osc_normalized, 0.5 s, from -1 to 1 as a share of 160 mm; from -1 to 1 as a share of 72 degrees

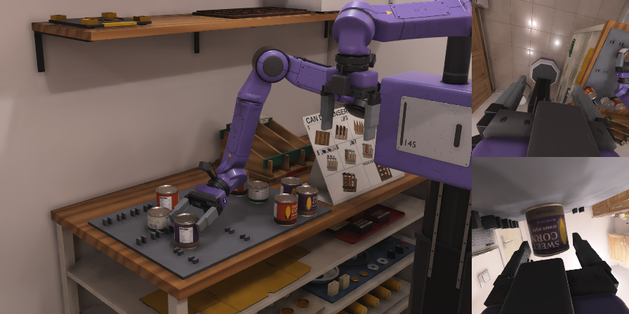R 562 -450 959, 93 13 -35, -14 99 0, 86. L 489 -17 1288, 0 0 -100, 0 -100 0, 94. Base. Camera 1450 620 1599, -67 -67 -31, -71 70 1

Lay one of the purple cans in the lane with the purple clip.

[-0.001, 0.001, -0.121, 0.000, 0.000, 0.000, -0.83, 0.000, 0.000, 0.000, 0.000, 0.000, 0.000, -1.00, 0.000, 0.000, 0.000]
